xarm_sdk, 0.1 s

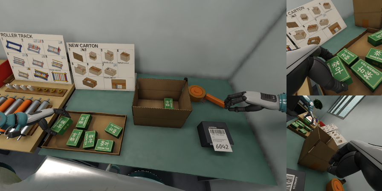R 463 -287 208, 13 40 -91, 27 86 42, 6, tips 15 37 124, 21 57 126, 4 58 125. L 281 465 83, -4 -34 -94, -99 12 0, 74, tips 15 -4 125, 21 -93 126, 4 -93 125. Base. Head 12 52. Camera 132 16 624, 60 13 -79, 21 -98 0
right.set_servo_cartesian([462.8, -287.0, 208.0, 155.0, 0.0, 162.5])
right.set_gripper_position(50)
right.move_thumb(15.4, 36.7, 124.1)
right.move_index(21.1, 57.1, 125.5)
right.move_middle(4.0, 57.6, 125.5)
left.set_servo_cartesian([280.7, 465.0, 82.8, 179.8, -19.9, -97.0])
left.set_gripper_position(659)
left.move_thumb(15.3, -3.5, 124.7)
left.move_index(21.2, -92.6, 125.6)
left.move_middle(3.9, -93.4, 125.3)
base.move(0.0, 0.0, 0.0)
head.move(12.0, 52.0)

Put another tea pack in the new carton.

right.set_servo_cartesian([462.8, -287.0, 207.4, 155.0, 0.0, 162.5])
right.set_gripper_position(51)
right.move_thumb(15.2, 36.1, 123.7)
right.move_index(21.0, 57.8, 124.8)
right.move_middle(4.0, 57.8, 125.0)
left.set_servo_cartesian([281.8, 464.2, 95.8, 179.9, -20.1, -97.1])
left.set_gripper_position(528)
left.move_thumb(15.3, -19.6, 124.7)
left.move_index(21.0, -80.8, 126.4)
left.move_middle(4.0, -87.9, 125.3)
head.move(11.9, 52.0)
